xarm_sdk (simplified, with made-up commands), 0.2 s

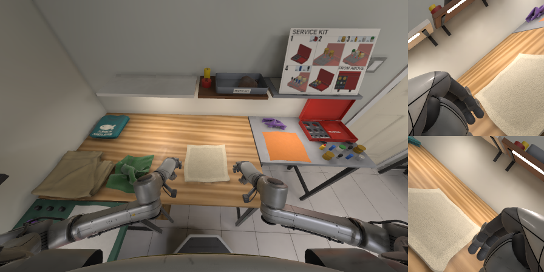R 438 -173 99, 22 8 -97, 93 27 24, 30, tips 15 27 134, 25 74 136, 6 74 136, -11 74 131. L 458 137 102, 25 -7 -97, -93 25 -26, 30, tips 15 -28 134, 25 -74 136, 6 -74 135, -11 -74 131. Base. Head 0 48. Camera 131 0 736, 67 0 -75, 0 -100 0
right.set_servo_cartesian([437.8, -172.5, 99.2, 166.3, -0.7, 106.6])
right.set_gripper_position(246)
right.move_thumb(14.7, 27.4, 134.3)
right.move_index(24.8, 73.7, 135.6)
right.move_middle(6.2, 73.5, 135.5)
right.move_ring(-11.2, 74.0, 131.4)
left.set_servo_cartesian([458.2, 137.1, 101.9, -164.8, -0.3, -104.8])
left.set_gripper_position(243)
left.move_thumb(14.8, -27.7, 134.0)
left.move_index(24.7, -73.5, 135.6)
left.move_middle(6.2, -73.7, 135.4)
left.move_ring(-11.4, -74.0, 131.1)
base.move(0.0, 0.0, 0.0)
head.move(-0.1, 48.1)

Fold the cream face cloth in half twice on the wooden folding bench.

right.set_servo_cartesian([460.0, -187.3, 122.2, 169.5, -0.5, 101.6])
right.set_gripper_position(247)
right.move_thumb(14.7, 27.1, 134.3)
right.move_index(24.9, 74.6, 135.6)
right.move_middle(6.3, 73.9, 135.4)
left.set_servo_cartesian([485.1, 149.2, 123.8, -169.0, -0.3, -104.8])
left.set_gripper_position(244)
left.move_thumb(14.5, -27.8, 133.9)
left.move_index(24.5, -74.3, 135.5)
left.move_middle(6.2, -73.9, 135.5)
left.move_ring(-11.5, -74.4, 131.8)
